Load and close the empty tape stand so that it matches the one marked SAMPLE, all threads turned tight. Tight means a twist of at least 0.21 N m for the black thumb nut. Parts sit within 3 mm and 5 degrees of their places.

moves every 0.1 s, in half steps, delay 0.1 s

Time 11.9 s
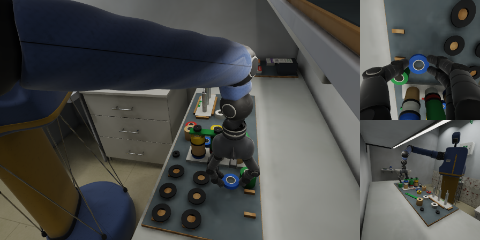C534 R526625359501600500403501525042t500462676i515525677m485529678e449501293

R467412560e503464512
R461420572e506466515
R459432581e515470524
R463444590e524468535
R472454600e531446552
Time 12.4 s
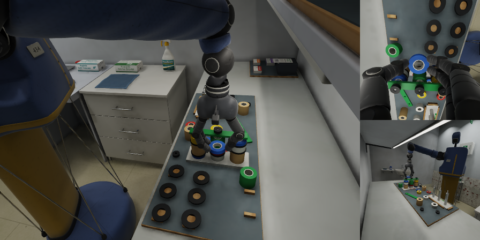C534 R517605378501600500403501525042t500462676i515525677m485529678e451491298

R480462605e539448564
R486470609e545468568
R491482609e548484570
R498488610e549488577
R503492610e549492581
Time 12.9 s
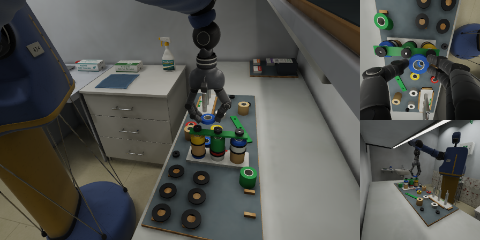C534 R514599406500600499403500525042t500462676i515525677m485529678e463481318

R503494612502500499500e548498584
R504496614e546500585
R505498611e543502588
R505498611e541506589
R505498611e538506592
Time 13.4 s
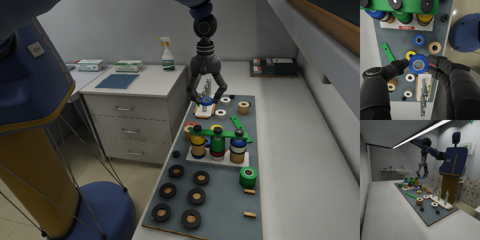C534 R516599436500600500403500525042t500462676i515525677m485529678e476480343

R505498611e533502595
R505498611
R504498609
R504500599
R504500588
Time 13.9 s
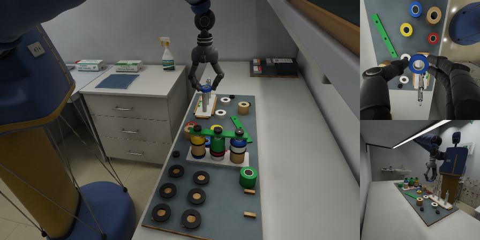C534 R518599465500600500403500525042t500462676i515525677m485528678e483481369

R502504569
R501506552e508508549
R499506533
R498500516
hold
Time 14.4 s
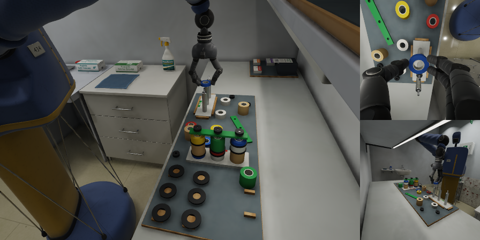C534 R519601477500600500403500525042t500462676i515525677m485529678e485482380

hold
hold
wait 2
R496498502
R496498500
hold
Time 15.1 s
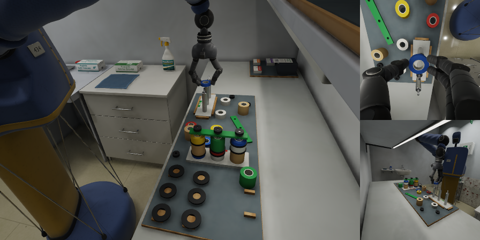C534 R519601477500600500403500525042t500462676i515525677m485529678e485482380

hold
hold
R493502499
R488508497
R489524496
R493536499
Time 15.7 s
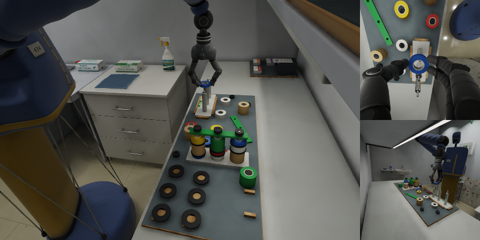C534 R518602476500600500403500525042t500462676i515525677m485529678e486484379

R496544500
R496546502
R496556502
R496568502e511542515
R496574502
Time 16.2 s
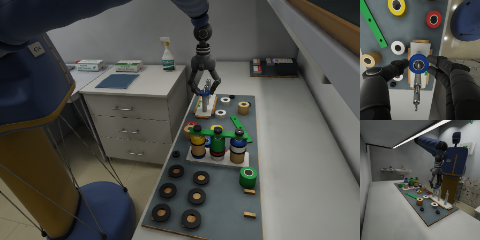C534 R517616476500600500403500525042t500462676i515525677m485529678e488493380

R496574502
R497566499
R498554501
R498538501
R496526500
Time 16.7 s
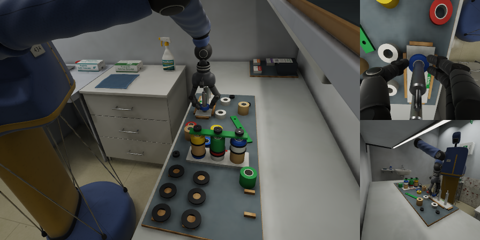C534 R517633476500600500403500525042t500462676i515525677m485528678e490502382

R498510501499500498500
R498502501
hold
hold
Rt500509498i500495499m500493498
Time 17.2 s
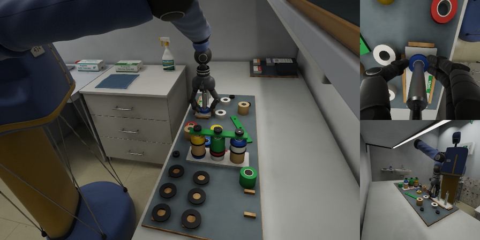C534 R517636476500600500403500525042t500462676i515525677m485528678e491504382

Rt500503500i500498500m500498500
Rt500499500i500501500m500501500
Rt500498500i500502500m500502500
Rt500497500i500503500m500503500
Rt500496500i500504500m500504500
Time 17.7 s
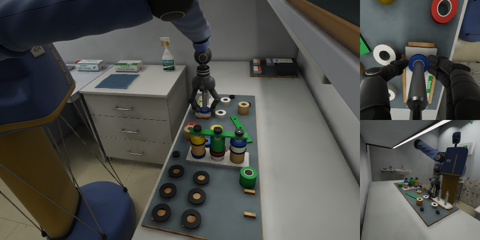C534 R517636476500600500403500525047t500459676i515527678m485531678e491504383

Rt500492500i500514500m500512500
Rt500495500i500513500
Rt500499500i500510500
Rt500502500i500505500
hold
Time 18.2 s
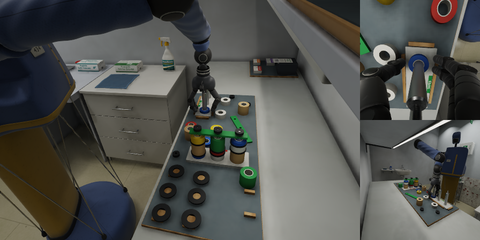C534 R517636476500600500403500525065t500455676i515542678m485542678e491504383

hold
R497496499t500501500
R496480495
R492458486
R485438465e490458456
R480430443e485454437
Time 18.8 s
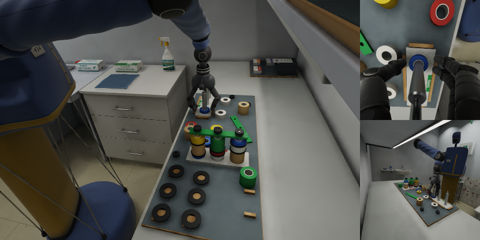C534 R516631474500600500403500525064t500456676i515542678m485543678e489499377

R472436425e481456421
R467446416
R467454410
R468460407
R467464405
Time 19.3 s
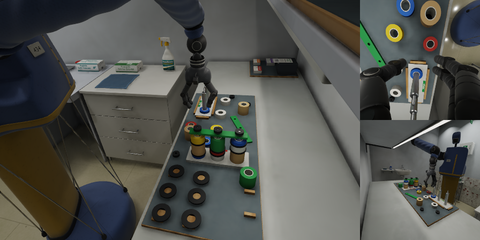C534 R510617454501600500403501525064t500456676i515542678m485543678e484490358

R465464406e462480409
R465464404e457480407
R465464404e454486405
R465466404e450490406
R465466406e446492406
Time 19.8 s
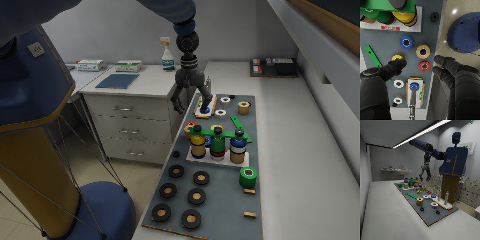C534 R501608428501600500403501525064t500456676i515542678m485543678e473485331

R466466408e443494409
R465464406e437494412
R465468404e432502410
R464478402e430512411
R466496403e432524414
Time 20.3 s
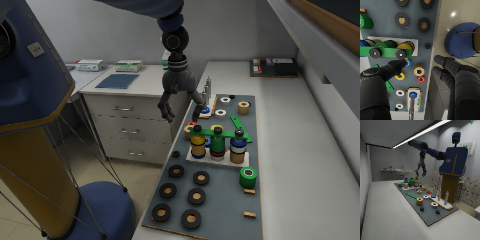C534 R492600402501600501403501525064t500456676i515542678m485543678e455483306

R469518409e438534423
R473552429e457546442
R481580452e481552467
R490596476e503554488
R495596493e513548499
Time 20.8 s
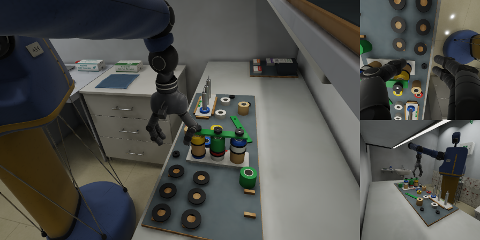C534 R484612380500600500403500525064t500456676i515542678m485543678e443494288

R496586500e515542504
R496572502500500500500e515536504
R496554502
R496540502
R496520502
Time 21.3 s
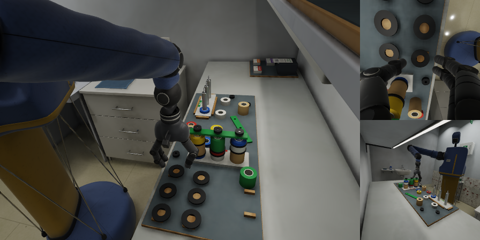C534 R484633380499600500403500525064t500456676i515542678m485543678e447503291

hold
hold
hold
R498498501
R499506503
R499520503e499534494
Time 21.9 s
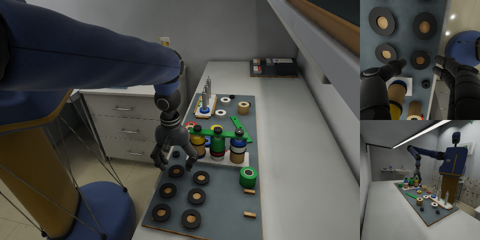C534 R484635380500600500403500525064t500456676i515542678m485543678e447504291

R499526503e498546490
R498524501e501532497
R499514503
hold
hold
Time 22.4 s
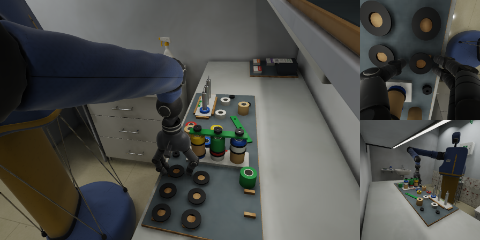C534 R484640380500600500403500525064t500456676i515542678m485543678e448510290

Rt500505500i500495500m500495500
hold
Ri500495500
Rt500505500i500495500m500495500
Rt500505500i500495500m500495500
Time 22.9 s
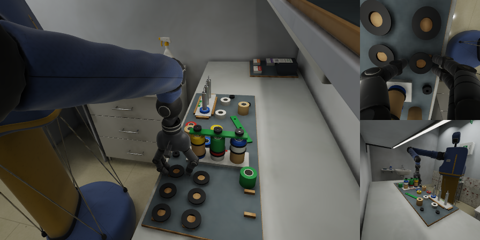C534 R485640380500600500403500525058t500459677i515538678m485541678e448510290

Rt500505500i500495500m500495500
Rt500505500i500501500m500495500
Rt500501500m500495500
Rm500495500
Ri500499500m500499500
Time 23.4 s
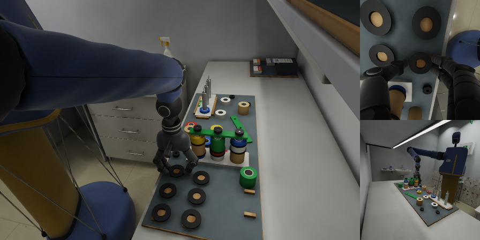C534 R485640380500600500403500525053t500461677i515537678m485537678e448510290

Rt500505499i500497499m500497499
Rt500509498i500494499m500495499
Rt500512497i500492498m500492498
hold
R496488502t500510498i500492499m500492499
R498468501
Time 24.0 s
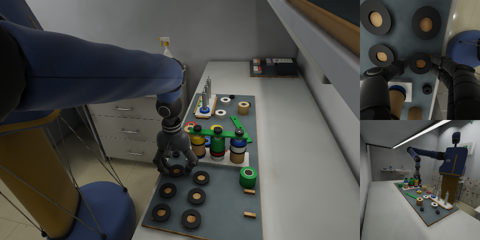C534 R484640380500600500403500525049t500464676i515535678m485536678e448510290

R499440503
R499414503
R499400507e484458494
R503394516e488448499
R511398535e507452516
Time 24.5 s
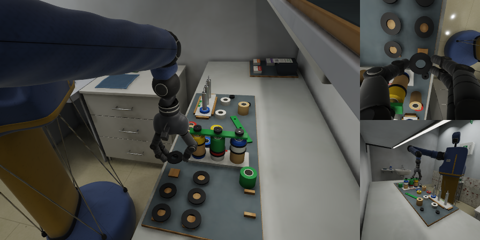C534 R485621381501600500403501525049t500464676i515535678m485536678e444503288

R518408556e527454536
R526428578e545436563
R529448592e553428581
R533464599e558446588
R532478602e560472587
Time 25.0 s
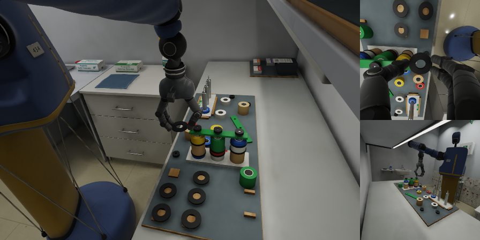C534 R491602399500600500403500525049t500464676i515535678m485536678e453486302

R532488604e558484588
R534490603e555490590
R532492604e552496589
R533492606e548496590
R533492606e543494593
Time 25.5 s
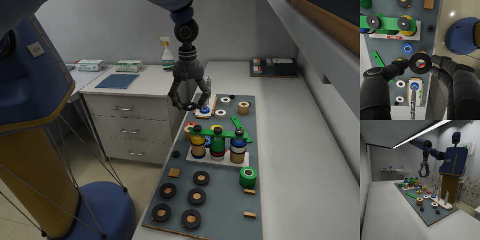C534 R501599426499600499403500525049t500464676i515535678m485536678e469480327

R532492604
R532492604501502497500
R532492604
R532494604e528502595
R532498602e525504596
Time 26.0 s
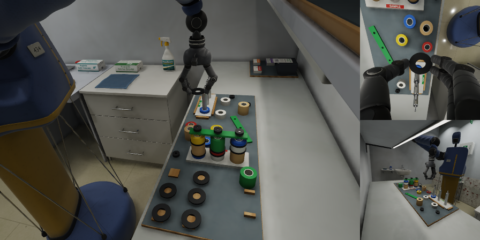C534 R512598457500600499403500526049t500464676i515535678m485536678e481478360

R528504595e522512589
R525510581e519520577
R518516560e514520557
R511524539e511522535
R504520520
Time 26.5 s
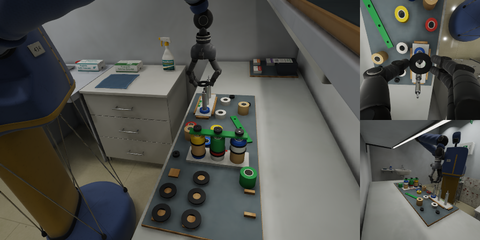C534 R518602476500600499403500526049t500464676i515535678m485536678e485482379

R501508508
hold
hold
R496498502
R496510502
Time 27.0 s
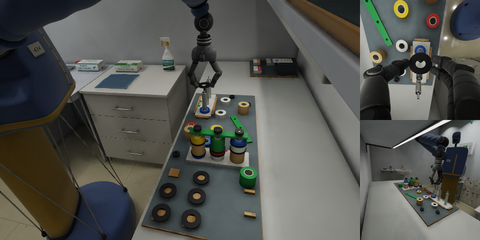C534 R519603477500600500403500526049t500464676i515535678m485536678e486483380

R496530502
R496544502
R496542502
R498544501
R496554500
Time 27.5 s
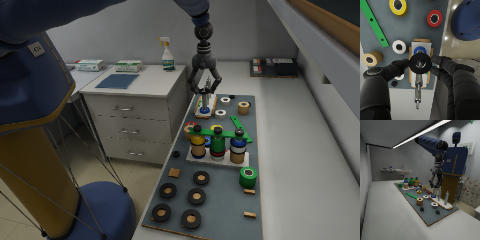C534 R518612477500600500403500526049t500464676i515535678m485536678e487488381

R496564500e510540507
R498566501
R498562501
R496552502502498499500
R496540500
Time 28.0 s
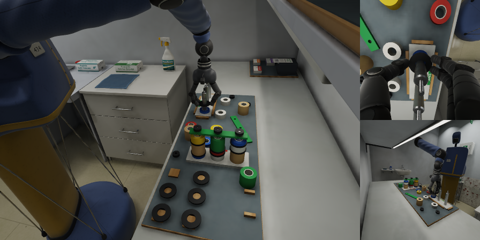C534 R518630477500600500403500526049t500463676i515535678m485536678e490498383

R497528499
R496518502
hold
hold
R498498501
